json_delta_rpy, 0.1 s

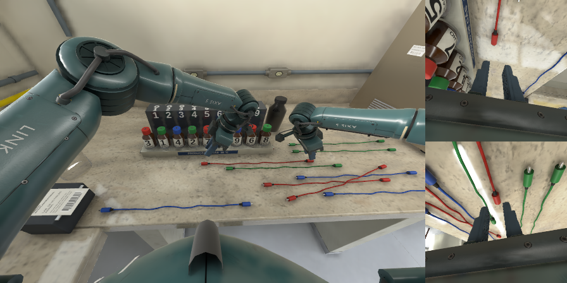R 493 -402 51, 0 -51 -86, 100 1 -1, 23. L 478 0 101, 6 47 -88, -100 8 -3, 23. Base. Camera 113 -3 462, 75 -2 -66, -3 -100 0

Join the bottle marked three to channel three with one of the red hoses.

{"right": {"position": {"x": -0.3, "y": -0.9, "z": -1.1}}, "left": {"position": {"x": 2.6, "y": -0.4, "z": -15.1}, "rotation": {"roll": 0.0, "pitch": -0.6, "yaw": 1.5}}}
